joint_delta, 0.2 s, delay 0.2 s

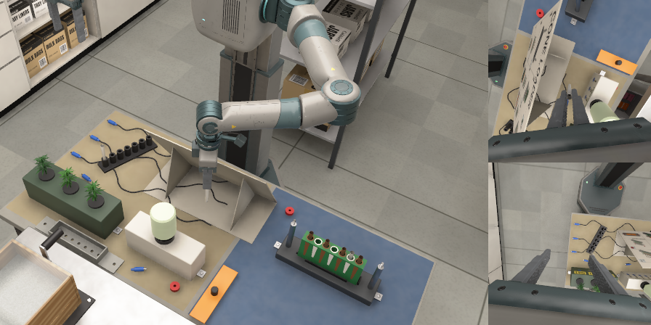R joints 112 59 -90 117 -71 101 -120, 495 -323 439, 0 0 -100, 0 100 0, 90. L joints 91 49 -96 103 90 -84 -3, 608 286 243, 0 -1 -100, 84 55 0, 12. Torso joints 815. Base. Camera 1415 825 1414, -59 -31 -74, -54 84 7

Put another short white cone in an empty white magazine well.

R501499500499500501500500 L513623498487510491282498 T499 B500500500
